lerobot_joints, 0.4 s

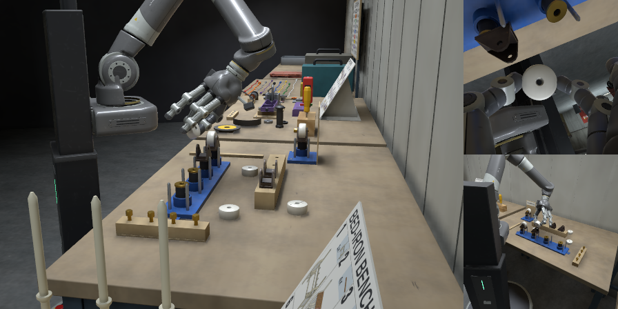R joints 6 33 -54 114 -25 89 55, 207 -314 172, -58 20 -79, -69 -63 35, 42, tips 0 -36 175, 30 95 177, 0 30 178, -30 95 176. Torso joints 767. Base. Camera -207 -1558 443, 37 89 -26, 92 -39 -1
{"j1.pos": 6.4, "j2.pos": 32.7, "j3.pos": -53.6, "j4.pos": 114.4, "j5.pos": -25.0, "j6.pos": 88.9, "j7.pos": 54.7, "grip.pos": 28, "thumb_x.pos": 0.0, "thumb_y.pos": -36.0, "thumb_z.pos": 175.3, "index_x.pos": 30.3, "index_y.pos": 94.6, "index_z.pos": 176.5, "middle_x.pos": 0.0, "middle_y.pos": 29.8, "middle_z.pos": 177.6, "ring_x.pos": -30.3, "ring_y.pos": 95.2, "ring_z.pos": 175.8, "t1.pos": 767.2, "forward.pos": 0.0, "left.pos": 0.0, "turn_left.pos": 0.0}

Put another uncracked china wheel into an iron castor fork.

{"j1.pos": 10.0, "j2.pos": 33.9, "j3.pos": -46.1, "j4.pos": 111.7, "j5.pos": -24.7, "j6.pos": 91.8, "j7.pos": 39.9, "grip.pos": 18, "thumb_x.pos": 0.0, "thumb_y.pos": -13.9, "thumb_z.pos": 168.9, "index_x.pos": 30.3, "index_y.pos": 94.2, "index_z.pos": 176.7, "middle_x.pos": 0.0, "middle_y.pos": -2.7, "middle_z.pos": 165.3, "ring_x.pos": -30.3, "ring_y.pos": 94.9, "ring_z.pos": 176.0, "t1.pos": 767.2, "forward.pos": 0.2, "left.pos": 0.0, "turn_left.pos": 0.0}
